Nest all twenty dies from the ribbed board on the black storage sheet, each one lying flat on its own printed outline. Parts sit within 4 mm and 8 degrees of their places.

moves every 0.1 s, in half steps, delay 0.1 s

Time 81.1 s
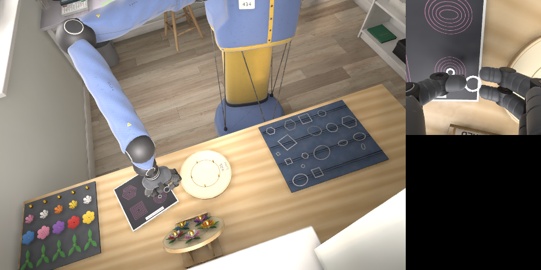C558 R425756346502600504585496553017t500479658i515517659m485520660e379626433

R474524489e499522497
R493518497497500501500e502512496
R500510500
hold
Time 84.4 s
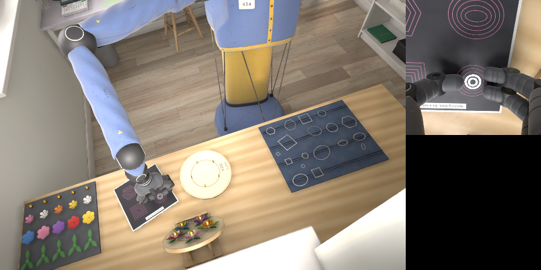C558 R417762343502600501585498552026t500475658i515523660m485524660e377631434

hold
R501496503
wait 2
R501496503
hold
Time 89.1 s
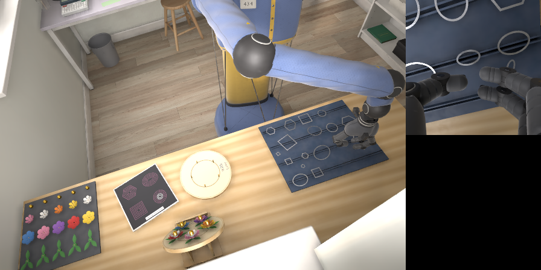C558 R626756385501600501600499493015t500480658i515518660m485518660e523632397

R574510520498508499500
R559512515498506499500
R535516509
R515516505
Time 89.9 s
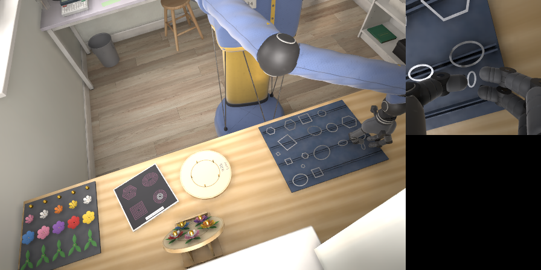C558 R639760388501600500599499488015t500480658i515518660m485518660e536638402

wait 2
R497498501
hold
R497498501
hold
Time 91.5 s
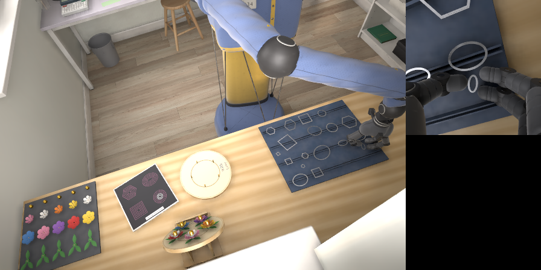C558 R639765388501600500599499488015t500480658i515518660m485518660e537640402

hold
Rt500500501
Rt500504501i500496501m500496501
hold
Rt500504500i500495500m500495500
Rt500504500i500495500m500495500
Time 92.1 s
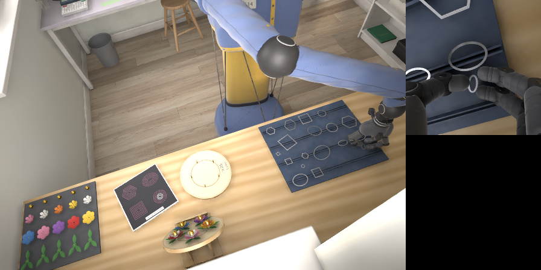C558 R639764388502600500599499488008t500484659i515514660m485515660e537640402

R499500502t500499500i500495500m500499500
Ri500495500
Rt500501499i500500499m500498499
Rt500502499i500500499m500498499
hold
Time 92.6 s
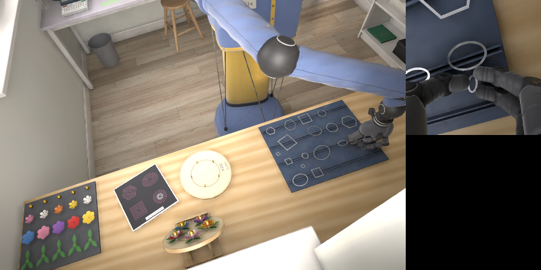C558 R639765388502600500599498488006t500484658i515510659m485515660e537640402

hold
R499498502
R499492502
R499482502
R499478502
R499480502
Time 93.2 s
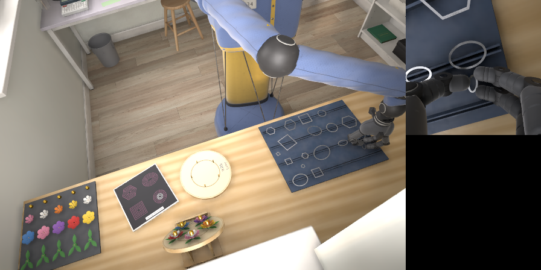C558 R639762388502600500599498488006t500484659i515510659m485515660e536639402

hold
hold
hold
R491486500
R478474499
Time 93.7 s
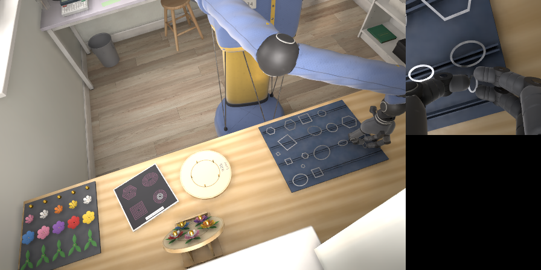C558 R639761388501600500599499488006t500484659i515510659m485515660e535638402

R448472494500502500500
R420478493500504500500e423484471
R397484490501508498500e397482466
R391488489501512498500
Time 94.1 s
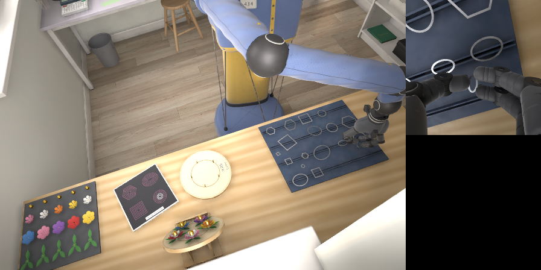C558 R629757387501600499599499487006t500484659i515510659m485515660e525634398

R385494489502514501500
R387492488501514503500
R388498490501512503500e396496483
R387498488502512501500e396496487
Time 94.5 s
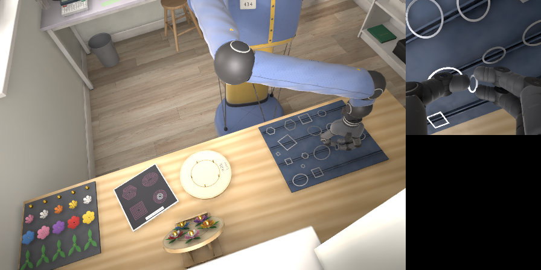C558 R602755384502600499597498477006t500484659i515510659m485515660e496632391

R389496488502512501500e397496492
R391496489502512501500e397498496
R389498488501512503500e395500500
R389498488501512503500e395500504
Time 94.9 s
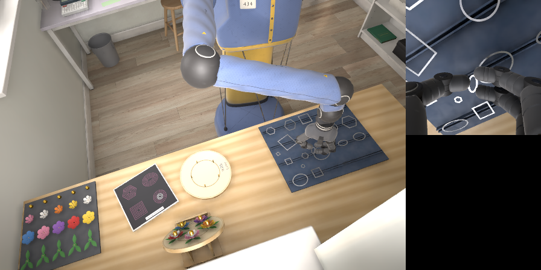C558 R578755381503600499595497468006t500484659i515510659m485515660e472630391

R388496490501514503500e396496509
R388496490500514500500e398498514
R391496489500512500500e396500518
R389496488501512503500e399498521
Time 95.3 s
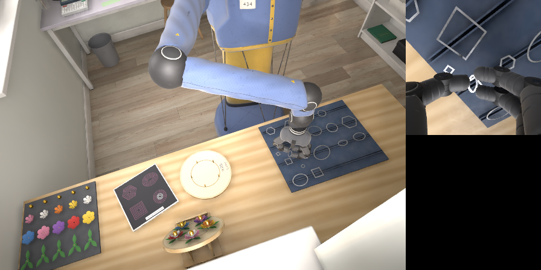C558 R554754379502600499591497459006t500484659i515510659m485515660e449629394

R390496487501512503500e399496525
R391496489501512503500e402498529
R389496488499514502500e402500533
R389496488500514500500e400500539
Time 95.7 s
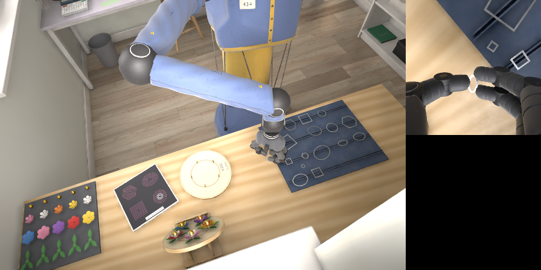C558 R530754376502600499587498451006t500484659i515510659m485515660e428628401

R391496489502512501500e408502540
R388496490501512503500e406504544
R389496488499512502500e409502547
R389496488499512502500e415498550
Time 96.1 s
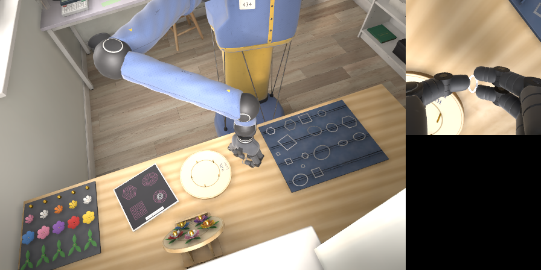C558 R506754373502600499582498443006t500484659i515510659m485515660e408628411

R391496489501514503500e418502551
R389498488502514501500e422506553
R389498488500512500500e426506555
R389496488499512502500e427506557
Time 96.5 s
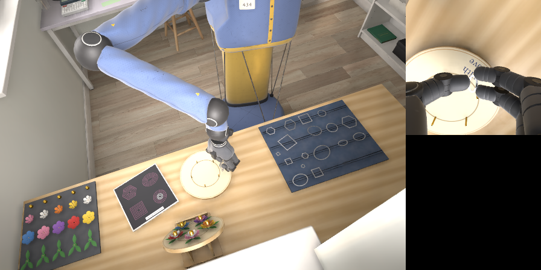C558 R482754371502600500576498435006t500484659i515510659m485515660e391628422

R391496489499514502500e434508556
R391498489499514502500e438508556
R393498490499512502500e440508557
R389498488499512502500e445510556
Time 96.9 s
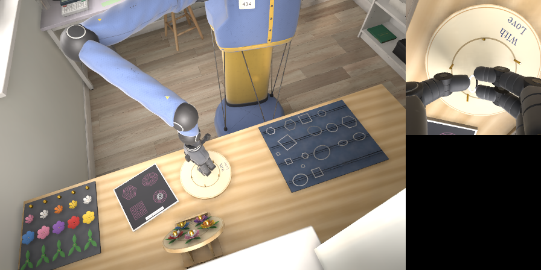C558 R461754368502600499571498429006t500484659i515510659m485515660e380629432

R392496487500512500500e450508554
R391498489499512502500e456508550
R391502489499512502500e463512545
R393510490499514502500e466514542
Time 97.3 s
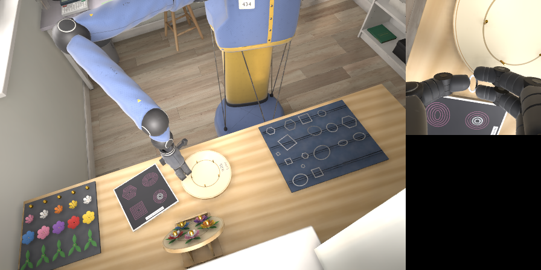C558 R434754366502600499563498423006t500484659i515510659m485515660e367631447

R397514490499514502500e470516537
R408514490499512502500e479514528
R426516494499510502500
R443518495499508502500
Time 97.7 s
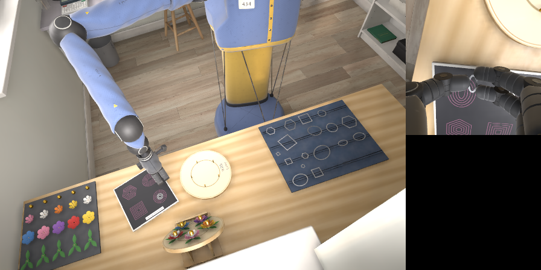C558 R413758363501600499556498417006t500484659i515510659m485515660e362633454

R469520497
R487518501
R497510501
hold
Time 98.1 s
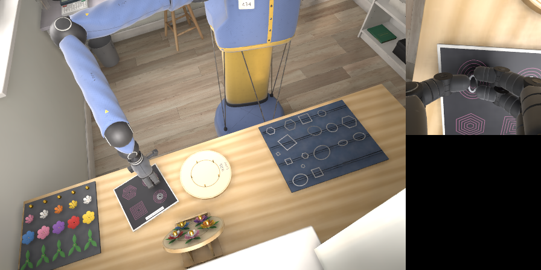C558 R406762363501600499553498415006t500484659i515510659m485515660e361636455

hold
R503496503
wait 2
R504496502
R505496502
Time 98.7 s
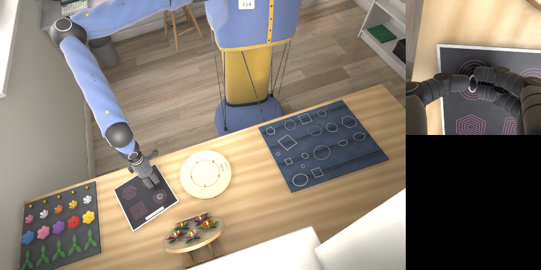C558 R406762363501600499553498415006t500484659i515510659m485515660e361636455

hold
R502496501
R502496501
hold
R501500503m500497499
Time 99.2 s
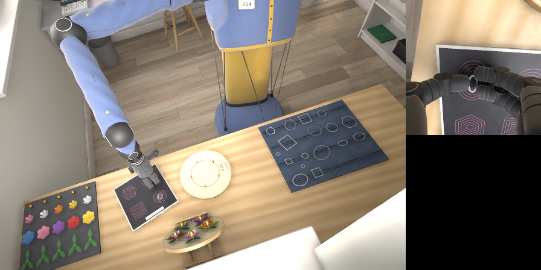C558 R407762362501600499553498416006t500484659i515510659m485515660e361636454

R502506501
R502506501
R502502501
hold
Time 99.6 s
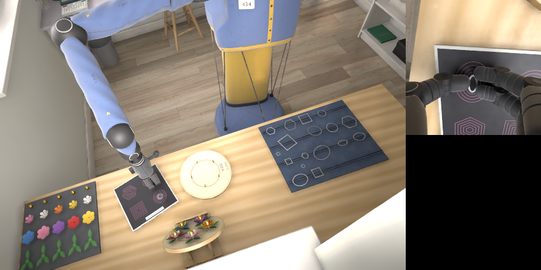C558 R407764362501600499553499415006t500484659i515510659m485515661e362636454

hold
Rt500501500
Rm500499500
Rt500499500i500501500m500501500
